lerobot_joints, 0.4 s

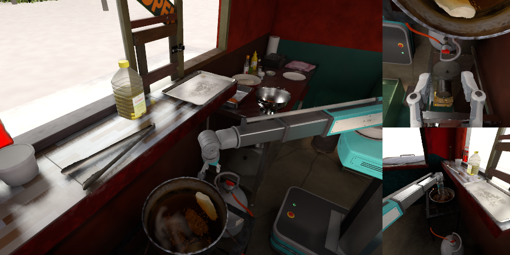R joints -51 168 168 -13 -102 129, 573 574 954, 3 -29 -96, 98 19 -2, 38. Torso joints 641. Camera 271 1164 1628, 47 -67 -57, -82 -57 0
{"j1.pos": -50.8, "j2.pos": 167.9, "j3.pos": 167.9, "j4.pos": -12.5, "j5.pos": -101.9, "j6.pos": 128.6, "grip.pos": 55, "t1.pos": 640.6}

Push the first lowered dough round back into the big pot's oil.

{"j1.pos": -50.5, "j2.pos": 161.7, "j3.pos": 161.6, "j4.pos": -11.1, "j5.pos": -100.5, "j6.pos": 128.6, "grip.pos": 100, "t1.pos": 641.3}
